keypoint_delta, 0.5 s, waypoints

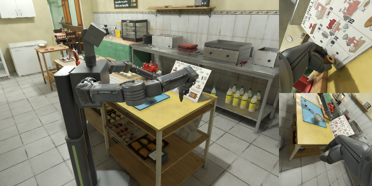R 220 474 932, 0 100 0, 6 0 100, 5, tips 13 27 104, 13 52 106, 5 37 62, -8 34 55, -18 33 50. L 235 697 1730, 24 85 47, -67 50 -55, 23, tips 12 -21 104, 20 -55 105, 5 -56 105, -9 -36 47, -18 -35 43. Base. Camera 765, -1 42 91, 100 3 0

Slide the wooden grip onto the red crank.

R500500500500500504500500495t500500500i500500500m500500500l500500500 L490499511511493508491508492t502477492i498512496m499509497r500500500l500500500 B500500500
